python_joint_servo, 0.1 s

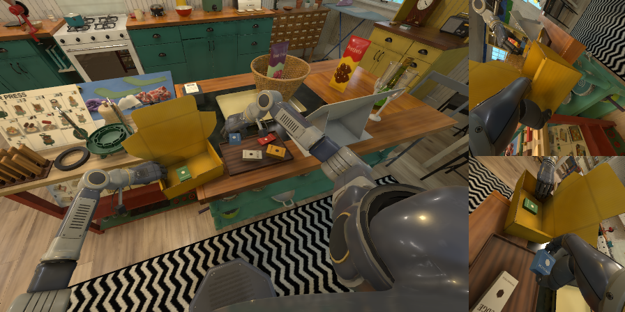R joints 40 62 -66 71 80 -70 -62, 598 -171 117, 24 -6 -97, 23 97 0, 45, tips 15 15 125, 23 75 125, 6 75 125, -10 41 57, -22 42 51. L joints 55 40 -70 76 82 -61 -93, 550 170 24, 43 -13 -90, -7 98 -18, 3, tips 11 -37 121, 21 -56 124, 4 -55 126, -13 -56 122, -29 -56 110. Torso joints 638. Base. Head -17 51. Camera 107 -22 638, 60 -18 -78, -29 -96 0
right.servo_j([0.705, 1.085, -1.150, 1.238, 1.389, -1.218, -1.090])
right.gripper.move(0.045)
right.move_thumb(0.015, 0.015, 0.125)
right.move_index(0.023, 0.075, 0.125)
right.move_middle(0.006, 0.075, 0.125)
right.move_ring(-0.010, 0.041, 0.057)
right.move_little(-0.022, 0.042, 0.051)
left.servo_j([0.966, 0.707, -1.219, 1.328, 1.432, -1.065, -1.623])
left.gripper.move(0.003)
left.move_thumb(0.011, -0.037, 0.121)
left.move_index(0.021, -0.056, 0.124)
left.move_middle(0.004, -0.055, 0.126)
left.move_ring(-0.013, -0.056, 0.122)
left.move_little(-0.029, -0.056, 0.110)
torso.move(0.638)
base.move(0.000, 0.000, 0.000)
head.move(-0.293, 0.896)

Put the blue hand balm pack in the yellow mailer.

right.servo_j([0.681, 1.063, -1.205, 1.367, 1.223, -1.133, -0.755])
right.gripper.move(0.030)
right.move_thumb(0.016, 0.034, 0.122)
right.move_index(0.023, 0.065, 0.124)
right.move_middle(0.006, 0.066, 0.122)
right.move_ring(-0.010, 0.042, 0.056)
right.move_little(-0.021, 0.041, 0.051)
left.servo_j([0.967, 0.706, -1.218, 1.328, 1.434, -1.066, -1.624])
left.gripper.move(0.000)
left.move_thumb(0.011, -0.058, 0.112)
left.move_index(0.020, -0.044, 0.118)
left.move_middle(0.005, -0.045, 0.121)
left.move_ring(-0.012, -0.054, 0.121)
left.move_little(-0.028, -0.054, 0.109)
